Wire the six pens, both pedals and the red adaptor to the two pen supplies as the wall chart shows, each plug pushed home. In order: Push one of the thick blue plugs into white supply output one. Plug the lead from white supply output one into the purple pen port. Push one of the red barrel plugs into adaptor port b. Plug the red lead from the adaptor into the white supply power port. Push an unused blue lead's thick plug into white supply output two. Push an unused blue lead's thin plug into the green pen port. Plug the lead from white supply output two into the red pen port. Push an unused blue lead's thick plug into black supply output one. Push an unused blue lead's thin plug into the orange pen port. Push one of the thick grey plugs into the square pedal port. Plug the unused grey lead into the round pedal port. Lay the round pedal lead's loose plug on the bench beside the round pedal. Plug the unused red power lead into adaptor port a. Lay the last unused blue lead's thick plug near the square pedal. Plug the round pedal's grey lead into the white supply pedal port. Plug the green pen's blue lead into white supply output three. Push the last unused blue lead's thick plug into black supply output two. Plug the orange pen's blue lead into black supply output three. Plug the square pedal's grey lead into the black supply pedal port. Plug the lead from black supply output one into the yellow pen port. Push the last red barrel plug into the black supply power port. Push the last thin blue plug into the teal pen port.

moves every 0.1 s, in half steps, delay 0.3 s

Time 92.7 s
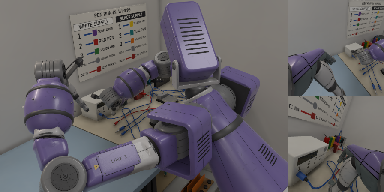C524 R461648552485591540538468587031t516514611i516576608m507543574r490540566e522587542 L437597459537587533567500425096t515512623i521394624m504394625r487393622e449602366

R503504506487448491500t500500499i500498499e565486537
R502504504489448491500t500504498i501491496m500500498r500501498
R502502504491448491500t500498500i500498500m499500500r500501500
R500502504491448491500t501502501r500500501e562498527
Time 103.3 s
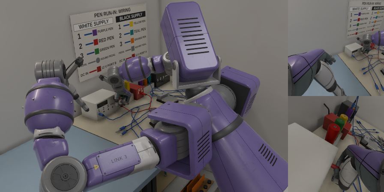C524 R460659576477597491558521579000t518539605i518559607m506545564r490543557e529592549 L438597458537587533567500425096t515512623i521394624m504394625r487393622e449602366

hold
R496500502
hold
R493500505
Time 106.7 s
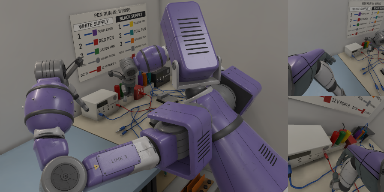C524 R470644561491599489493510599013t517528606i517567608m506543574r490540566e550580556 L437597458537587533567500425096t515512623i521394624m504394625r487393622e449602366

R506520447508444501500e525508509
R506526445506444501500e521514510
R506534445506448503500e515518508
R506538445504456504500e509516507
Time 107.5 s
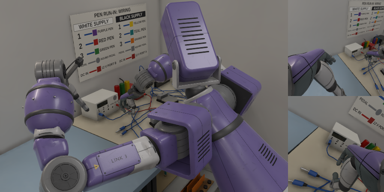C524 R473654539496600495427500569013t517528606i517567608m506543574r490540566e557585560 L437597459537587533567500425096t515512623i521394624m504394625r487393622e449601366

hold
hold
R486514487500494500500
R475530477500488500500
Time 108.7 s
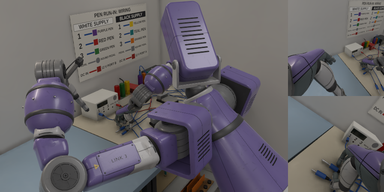C524 R468667531496600495421500561013t517528606i517567608m506543574r490540566e548592559 L437597458537587533567500425096t515512623i521394624m504394625r487393622e449601366

R500506500
hold
Rt501502501i500498501
R500504500t501505501i501496501
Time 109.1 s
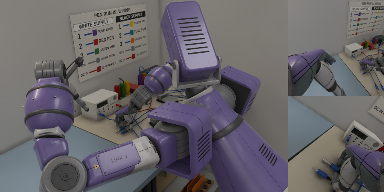C524 R467667531496600495421500561012t517528606i517567607m506543574r490540566e548592559 L438597458537587533567500425096t515512623i521394624m504394625r487393622e449602366

Rt501505500
Ri500495500
R500504500i500495500
Ri500495500
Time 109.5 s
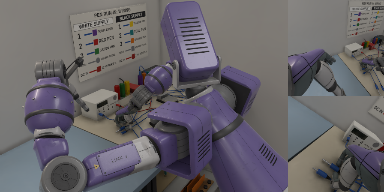C524 R467667531496600494421500561008t517530607i518563608m506543574r490540566e548592559 L438597458537587533567500425096t515512623i521394624m504394625r487393622e449602366

Rt500502500i501495500
R502502500t500501500i500500501
Rt501508496i502493496m500500499r500500499
R502504500t502516491i503485491m500500497r500500497
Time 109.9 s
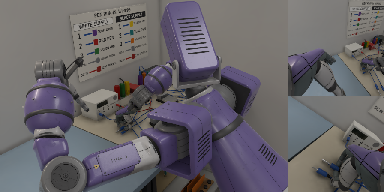C524 R467667531496600495421500561004t518532606i518559608m506543574r490540566e548592559 L437597458537587533567500425096t515512623i521394624m504394625r487393622e449602366

R500504500t503522487i504480486
Ri504481488m500500497r500500497
Rm500500497r500500497
Rm500500497
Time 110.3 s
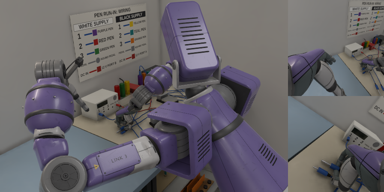C524 R467667531496600495421500561000t518534605i519556606m506543572r490540563e548592559 L437597458537587533567500425096t515512623i521394624m504394625r487393622e449602366

Ri504481488m500500497r500500497
hold
Rm500500497r500501497
R500494500
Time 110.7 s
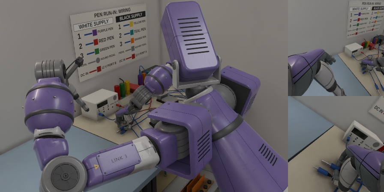C524 R467667531496600495421500561000t518535605i519557607m506543568r490540560e548592559 L438597458537587533567500425096t515512623i521394624m504394625r487393622e449602366

R500484500t503521488m500500497r500501498
R500470500
R500458500500502500500
R498452502496514496500t503521487i504480487m500501499r500502499
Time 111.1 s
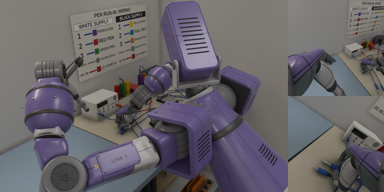C524 R467666531496600495421500561000t518535605i519557607m507544565r490541557e548591559 L437597459537587533567500425096t515512623i521394624m504394625r487393622e449602366

R496454504491530493500e484468486
R497464508489540491500e480468484
R495466511489544491500e474478483
R496470515489546491500e476488487
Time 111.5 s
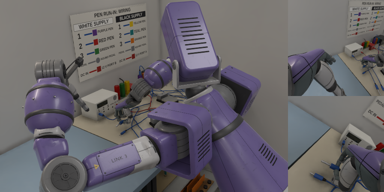C524 R467657532498600492428504569000t517535605i519557607m506544563r490543556e548586558 L438597459537587533567500425096t515512623i521394624m504394625r487393622e449602366

R494474515487546493500e480488488
R494480517487544495500
R492484521487544495500
R493492525485544496500
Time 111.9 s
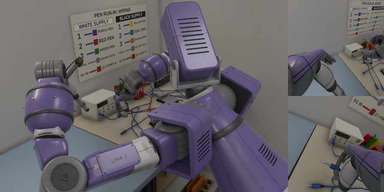C524 R466651534499599483454514588000t517535605i519557607m506544563r490543556e544582555 L437597458537587533567500425096t515512623i521394624m504394625r487393622e449602366

R493504523486542498500
R494514521486542500500
R496520519486544500500e486514498
R494520517486544502500e490508497
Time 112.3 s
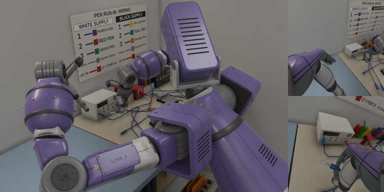C524 R465649538495597474484525596000t517535605i519557607m506544563r490543556e541583554 L437597458537587533567500425096t515512623i521394624m504394625r487393622e449602366

R494520517486546502500
R492520515486544504500
R490522517487544506500
R488520518489544505500
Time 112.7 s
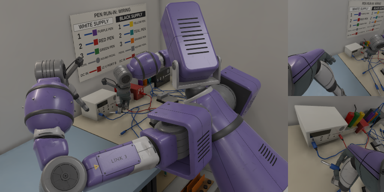C524 R463653542485593467514535593000t517535605i519557607m506544563r490543556e539586553 L437597458537587533567500425096t515512623i521394624m504394625r487393622e449602366

R486518518489544507500
R480518520489542507500
R475518523489540509500
R471514524493528507500
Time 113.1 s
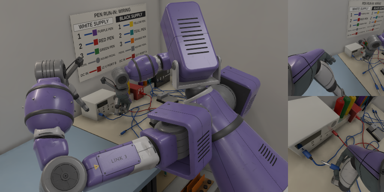C524 R460657545471589466541544580000t517535605i519557607m506544563r490543556e537590554 L437597458537587533567500425096t515512623i521394624m504394625r487393622e449602366

R469508524496514504500e477510489
R478504519e483502490
R491502509
R498500502
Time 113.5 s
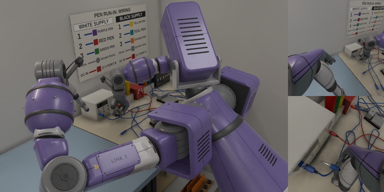C524 R454660550460586468554550567000t517535605i519557608m506544563r490543556e533594552 L437597459537587533567500425096t515512623i521394624m504394625r487393622e449602366

hold
hold
R498500500500502500500
R494498503500504498500
R492498503500506496500
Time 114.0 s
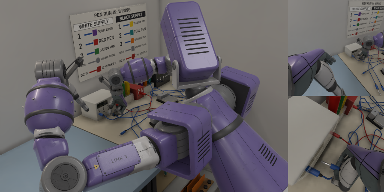C524 R453660551459586468554550567000t517535605i519557608m506544563r490543556e532594552 L437597459537587533567500425096t515512623i521394624m504394625r487393622e449602366

R492498503498508498500
R493500505498506498500
R491500507
R491500505
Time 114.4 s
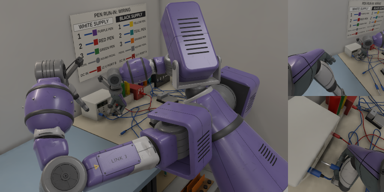C524 R451660552460586469557550565000t517535605i519557608m506544563r490543556e530594550 L437597458537587533567500425096t515512623i521394624m504394625r487393622e449602366

R491500505
R491500507
R491500509
R491500507
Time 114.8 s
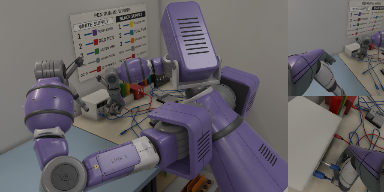C524 R450660553460586469559550564000t517535605i519557608m506544563r490543556e528595549 L437597458537587533567500425096t515512623i521394624m504394625r487393622e449602366

R491500505
R491500507
R491500507
R489500509
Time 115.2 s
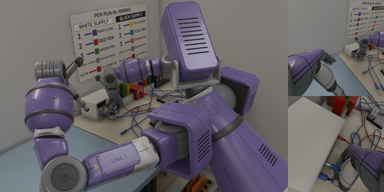C524 R448660554460586469559550564000t517536605i519557608m506544563r490543556e526596548 L437597459537587533567500425096t515512623i521394624m504394625r487393622e449602366

R489500509
R489498509
R489498509
R487500510
